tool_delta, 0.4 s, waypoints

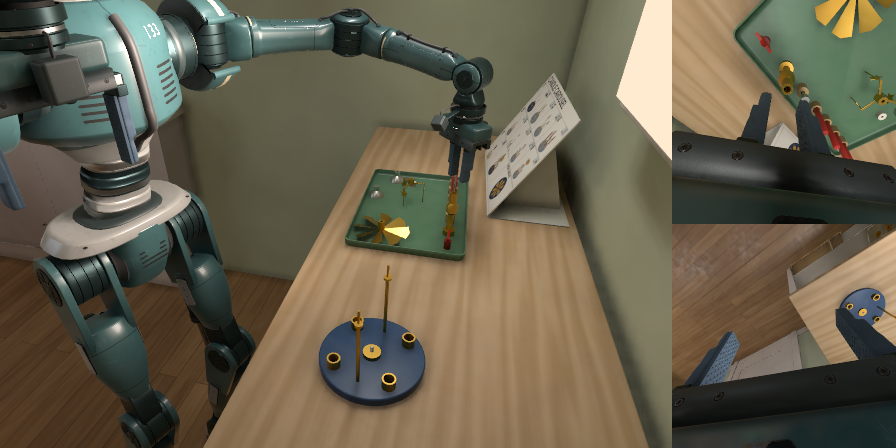R -265 194 415, 0 100 0, 56 0 83, 110. L 263 434 899, 0 100 0, -41 0 91, 29. Base. Camera 598, -1 53 85, 100 1 0

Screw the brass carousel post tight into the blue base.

R500500500 L503503559500500500500 B500500500
